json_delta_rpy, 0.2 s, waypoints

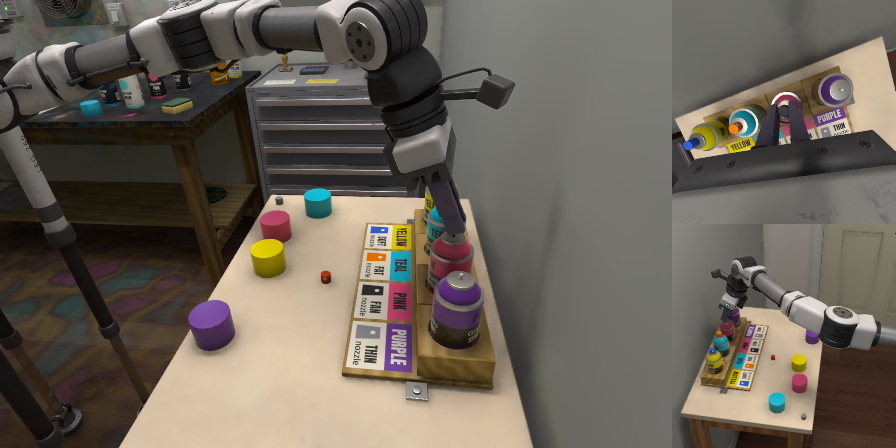R 918 -316 991, 36 -14 -92, -35 -94 0, 14. Camera 766 -722 1248, 3 85 -52, 100 -6 -6

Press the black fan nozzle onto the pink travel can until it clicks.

{"arm": {"position": {"x": -0.1, "y": -1.0, "z": -5.0}, "grip": 0.00}}
